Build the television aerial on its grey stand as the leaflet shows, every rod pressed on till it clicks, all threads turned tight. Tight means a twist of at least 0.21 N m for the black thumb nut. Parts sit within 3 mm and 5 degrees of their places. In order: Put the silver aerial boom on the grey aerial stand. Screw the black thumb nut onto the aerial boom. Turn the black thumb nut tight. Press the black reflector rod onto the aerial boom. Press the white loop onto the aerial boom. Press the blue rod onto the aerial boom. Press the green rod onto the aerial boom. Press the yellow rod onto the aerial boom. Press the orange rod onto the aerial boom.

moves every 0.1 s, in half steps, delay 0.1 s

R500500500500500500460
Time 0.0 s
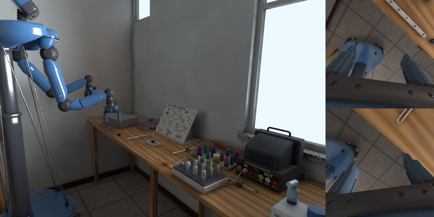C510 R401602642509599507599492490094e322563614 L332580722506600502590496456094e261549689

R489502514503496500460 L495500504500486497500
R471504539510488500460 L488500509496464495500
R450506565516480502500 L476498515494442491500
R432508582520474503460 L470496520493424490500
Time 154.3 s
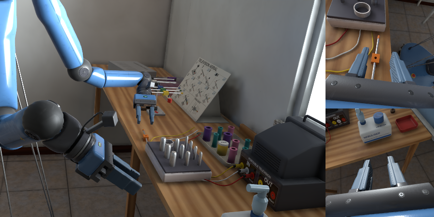C519 R494602412581557512515500401034e401598463 L497638598514561422402500483046e424588599

L506516489
L509532480502502501500
L511540474
L510540476
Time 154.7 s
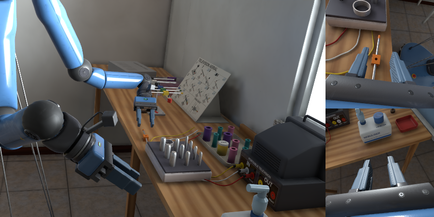C519 R494602412581557512515500401034e401598463 L498641596513562422401500483046e425588598

L507538485
L501532496
L500524500
L499514502
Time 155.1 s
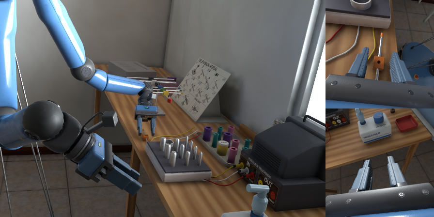C519 R494602412581557512515500401034e401598463 L499650592513562422401500483046e427587598

L499506502
hold
hold
hold
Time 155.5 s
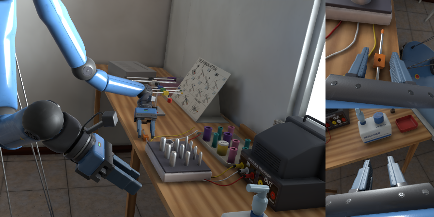C519 R494602412581557512515500401034e401598463 L499652593513562423401500483046e428586599

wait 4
L498498499500500500460
L498498499500500500460
L500500500500500500460
hold
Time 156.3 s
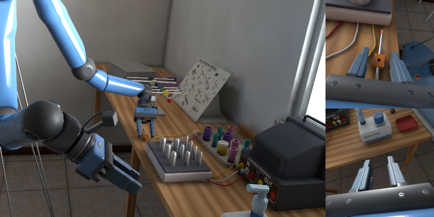C519 R494602412581557512515500401034e401598463 L499651593513562423401500483046e428587599

L500498500501500498465
hold
hold
L500500500
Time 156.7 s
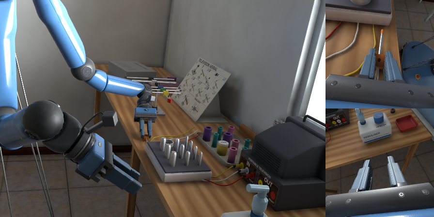C519 R494602412581557512515500401034e401598463 L499651593514562423401501483021e427587599

hold
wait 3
L499482502
L499464502500498500500
L505454512500486500500
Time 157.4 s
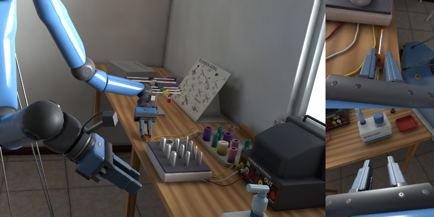C519 R494602412581557512515500401034e401598463 L499650593514562423401501483021e427587598

L509450524501470503500
L516450543501456503500
L521454559502446501500
L523458571503442499500
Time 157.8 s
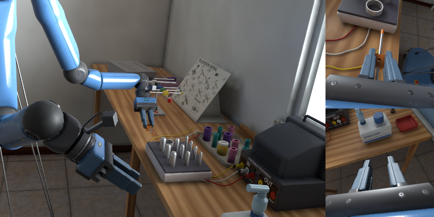C519 R494602412581557512515500401034e401598463 L501640598528563428407500463021e420591596

L525460573502442501500
L527460574502442501500
L529460572502442501500
L530458569500442500500
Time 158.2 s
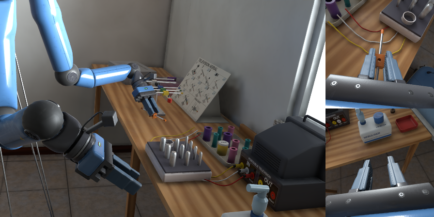C519 R494602412581557512515500401034e401598463 L507630614556565448432500427021e412593594

L533454567501442498500
L535452568501442498500
L535452566501442498500
L536452564501440498500
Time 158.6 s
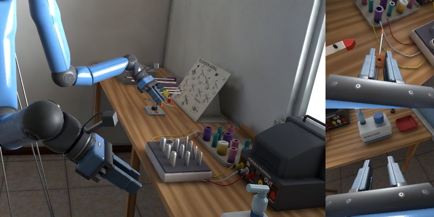C519 R494602412581557512515500401034e401598463 L513622628572565473465501406021e410594592

L532452563501442498500
L528458557501448496500
L524468550501456496500
L516488535501470498500
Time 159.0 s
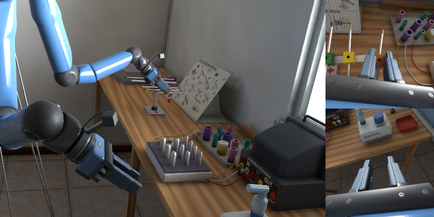C519 R494602412581557512515500401034e401598463 L521611643577563510512501401021e413593592

L507508519501480498500
L502512507
hold
hold
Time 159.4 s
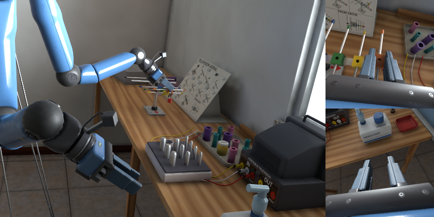C519 R494602412581557512515500401034e401598463 L523610648575562523528501404021e415593592

L498506499497498501500
L498514499
L498516499
L498516499
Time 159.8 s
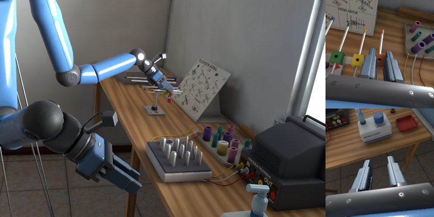C519 R494602412581557512515500401034e401598463 L523612648575562523529500404021e415593592

L498514499
L500512500
L500512500
L500512500
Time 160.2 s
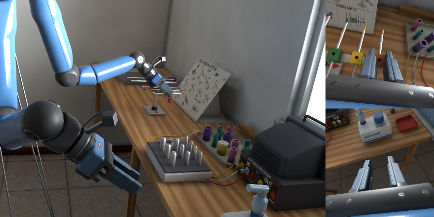C519 R494602412581557512515500401034e401598463 L523615648575562523529500404021e414593591

hold
hold
hold
L498512499
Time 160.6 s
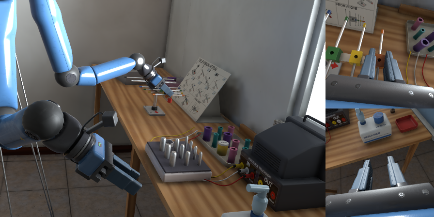C519 R494602412581557512515500401034e401598463 L523617648575562523529500404021e414594591

L498524499
L498532499
L498540499
L498542499
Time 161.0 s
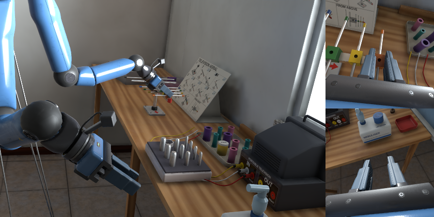C519 R494602411581557512515500401034e401597463 L523618648576560524529501404021e413593591

L498538499
L498524499
L498510499
L498502499
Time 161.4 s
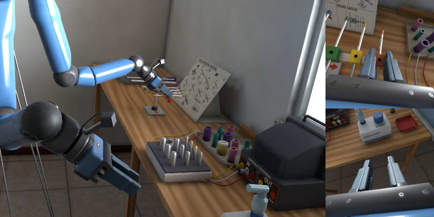C519 R494602412581557512515500401034e401598463 L523618648576560523529501404021e413594591

L498498499
L498496499
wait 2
L498498499499500502513
hold
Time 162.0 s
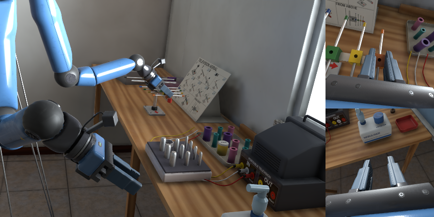C519 R494602412581557512515500401034e401598463 L523618648575562523529500404021e413594591

L498500499
hold
hold
L500500500
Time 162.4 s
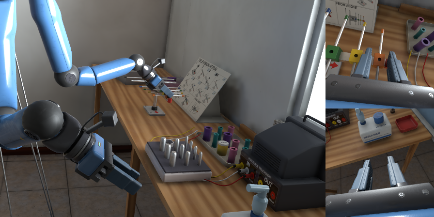C519 R494602412581557512515500401034e401598463 L523618648575562523529500404034e413594591

hold
hold
L500484500
L498466499
L490452497
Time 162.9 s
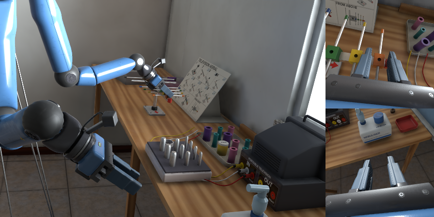C519 R494602412581557512515500401034e401598463 L523617648575562523529500404034e414594591

L477442495
L452442487
L428446477500500500526
L416450473
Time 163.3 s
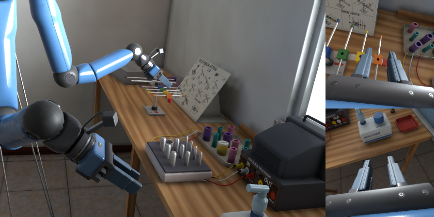C519 R494602412581557512515500401034e401598463 L517605647575562523529500404034e411594590

L416452475
L425460478
L437466482
L454476485
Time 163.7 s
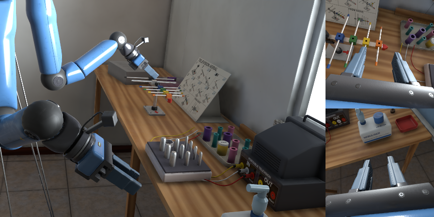C519 R494602412581557512515500401034e401598463 L500594641575562523529500404060e401597584

L468484490
L483490494
hold
hold
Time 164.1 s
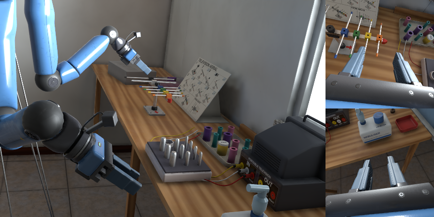C519 R494602412581557512515500401034e401598463 L492590639575562523529500404060e398597582

hold
hold
hold
hold
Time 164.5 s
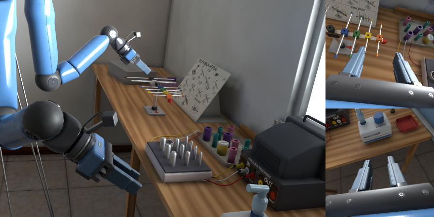C519 R494602412581557512515500401034e401598463 L492590639575562523529500404060e398597582

hold
hold
hold
hold
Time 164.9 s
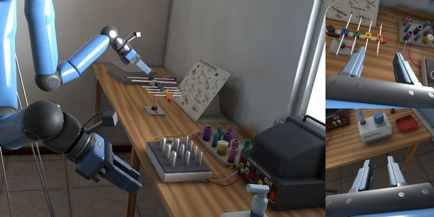C519 R494602412581557512515500401034e401598463 L492590639575562523529500404060e398597582

done
